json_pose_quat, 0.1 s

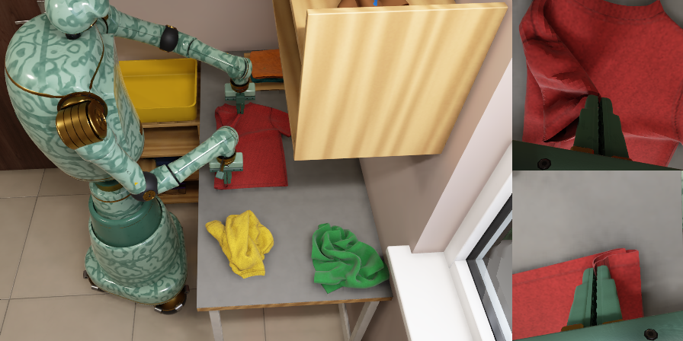R 408 -124 844, -1 0 -100, -99 13 1, 2. L 505 175 876, -1 1 -100, 99 -13 -1, 2. Base. Camera 319 -1159 2193, 11 61 -78, 98 -18 0
{"right": {"position": [0.408, -0.124, 0.844], "rotation": [0.003, 0.660, -0.751, -0.004], "gripper": 0.002}, "left": {"position": [0.505, 0.175, 0.876], "rotation": [0.007, -0.753, -0.658, 0.001], "gripper": 0.002}, "base": [0.000, 0.000, 0.000]}

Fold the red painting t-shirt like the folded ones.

{"right": {"position": [0.413, -0.125, 0.837], "rotation": [0.000, 0.660, -0.751, -0.001], "gripper": 0.000}, "left": {"position": [0.518, 0.173, 0.856], "rotation": [0.004, -0.753, -0.658, -0.002], "gripper": 0.004}}
